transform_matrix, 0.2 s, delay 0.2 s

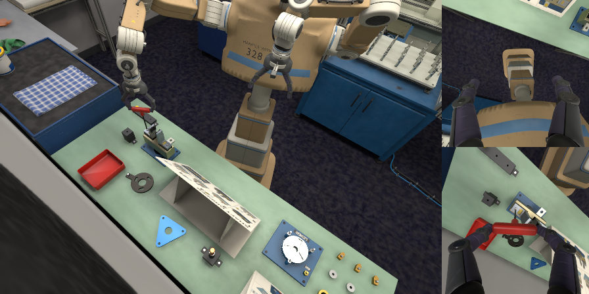R 411 -456 256, 2 -1 -100, -25 97 -1, 73, tips 0 -47 146, 0 43 147. L 281 38 416, 0 0 -100, 0 -100 0, 126, tips 0 75 146, 0 -74 147. Base. Camera 989 41 1004, -56 -13 -82, -31 95 6
right matrix: -0.969 -0.247 0.015 0.411 -0.247 0.969 -0.005 -0.456 -0.013 -0.009 -1.000 0.256; gripper: 0.073; thumb: 0.000 -0.047 0.146; index: 0.000 0.043 0.147
left matrix: 1.000 0.000 -0.002 0.281 0.000 -1.000 0.002 0.038 -0.002 -0.002 -1.000 0.416; gripper: 0.126; thumb: 0.000 0.075 0.146; index: 0.000 -0.074 0.147
base: 0.000 0.000 0.000

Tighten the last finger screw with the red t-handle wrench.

right matrix: -0.364 -0.931 0.015 0.410 -0.931 0.365 0.004 -0.456 -0.009 -0.012 -1.000 0.257; gripper: 0.058; thumb: 0.000 -0.014 0.139; index: 0.000 -0.002 0.133
